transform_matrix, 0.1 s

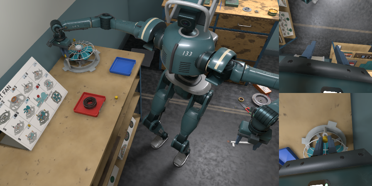R 371 -679 137, 0 0 -100, 35 -94 0, 15. L 266 484 196, 0 0 -100, -31 95 0, 60. Base. Camera 907 467 1065, -49 -45 -75, -66 75 -2
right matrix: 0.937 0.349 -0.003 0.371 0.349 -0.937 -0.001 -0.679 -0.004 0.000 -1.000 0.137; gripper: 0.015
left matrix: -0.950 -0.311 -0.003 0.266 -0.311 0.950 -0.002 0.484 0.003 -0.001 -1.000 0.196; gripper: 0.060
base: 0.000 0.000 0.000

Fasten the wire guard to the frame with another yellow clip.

right matrix: 0.937 0.349 -0.004 0.371 0.349 -0.937 -0.001 -0.678 -0.004 0.000 -1.000 0.135; gripper: 0.000
left matrix: -0.951 -0.311 -0.003 0.266 -0.311 0.951 -0.002 0.484 0.003 -0.001 -1.000 0.196
